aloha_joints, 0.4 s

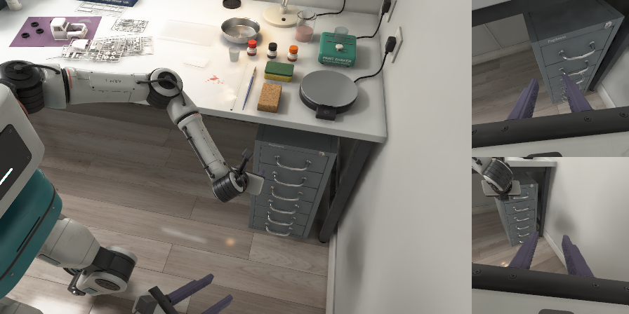R joints 70 44 -95 109 -144 19 38, 534 3 755, 51 72 -46, 82 -57 1, 50. L joints 71 36 -104 75 40 -93 131, 538 441 625, 14 75 -64, 98 -18 0, 50. Torso joints 203. Camera 622 -252 1519, -13 63 -76, 98 21 1
[1.232, 0.636, -1.809, 1.302, 0.696, -1.628, 2.293, 0.39, 1.230, 0.777, -1.650, 1.896, -2.513, 0.329, 0.669, 0.39, 0.203]

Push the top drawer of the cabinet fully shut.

done
